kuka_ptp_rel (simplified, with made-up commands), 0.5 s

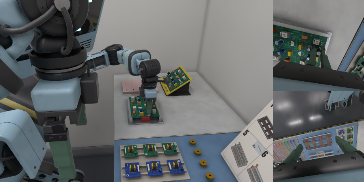R joints 47 128 29 102 141 -114 30, 317 -385 347, 0 0 -100, 0 100 0, 110. L joints 136 33 -90 100 -82 93 67, 528 137 57, 1 0 -100, 0 -100 0, 15. Torso joints 256. Base. Camera 392 -643 570, 9 88 -47, 100 -10 1

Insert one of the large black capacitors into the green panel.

L: PTP_REL {A1 -0.40, A2 0.09, A3 -0.19, A4 0.10, A5 -0.41, A6 -0.34, A7 -0.03}
L: GRIP(8.2)
